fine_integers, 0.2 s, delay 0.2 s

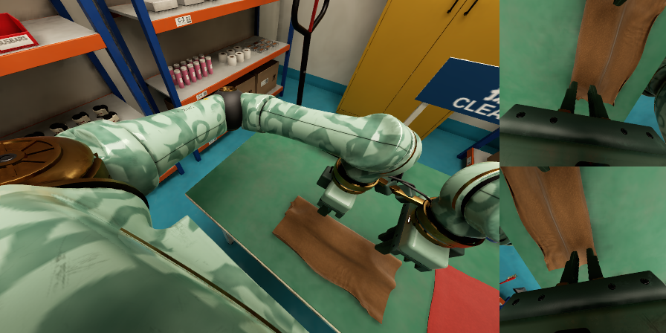R 415 -120 884, 2 0 -100, 100 1 2, 16. L 414 12 885, 1 -1 -100, -100 -1 -1, 21. Base. Head 40 53. Camera 166 47 1266, 47 39 -80, 64 -77 0
41477,-11999,88394,22027,22182,139,1606,41393,1211,88466,-22358,22066,-136,2133,0,0,0,6930,9204

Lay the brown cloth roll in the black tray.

41297,-13212,88192,22025,22179,146,5708,41132,2967,88221,-22358,22067,-139,5945,-18,0,0,6930,9204
